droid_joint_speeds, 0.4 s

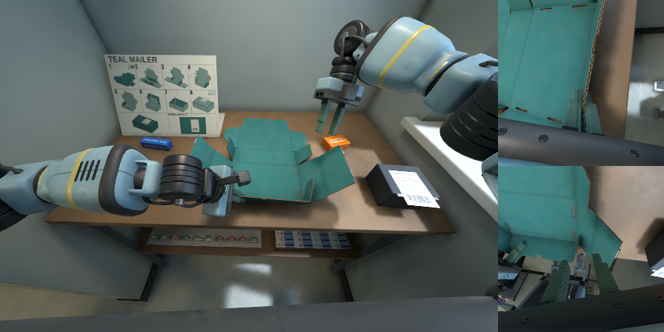R joints 130 23 -100 43 -57 115 15, 586 -236 173, -48 20 -85, 10 -96 -28, 35. L joints 109 34 -91 124 -121 61 -9, 452 12 45, 29 -47 -83, -91 13 -39, 3. Torso joints 357. Base. Head -2 49. Camera 209 -3 455, 66 -3 -75, -4 -100 0

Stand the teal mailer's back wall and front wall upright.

[-0.01, -0.21, -0.80, -0.35, 0.71, -0.06, 0.18, 0.69, -0.07, 0.00, -0.02, 0.36, -0.23, 0.19, 0.34, 1.00, 0.002, 0.000, 0.000, 0.000, 0.00, 0.00]
